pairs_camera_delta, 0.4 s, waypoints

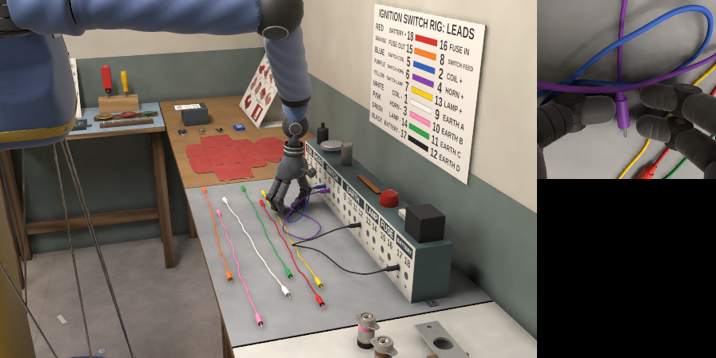R 63 94 1724, -5 94 35, -73 20 -66, 18, tips 0 -21 159, 15 20 160, -15 20 160. Base. Camera 737, -2 -93 -37

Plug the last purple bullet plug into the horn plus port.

position x=+10 y=+1 z=-3 rotation rx=+0.6 ry=-7.7 rz=-1.9 grip=-1 thumb thumb_x=+0 thumb_y=+1 thumb_z=+0 index index_x=+0 index_y=+0 index_z=+0 middle middle_x=+0 middle_y=+0 middle_z=+0 | base forward=+0 left=+0 turn_left=+0.0
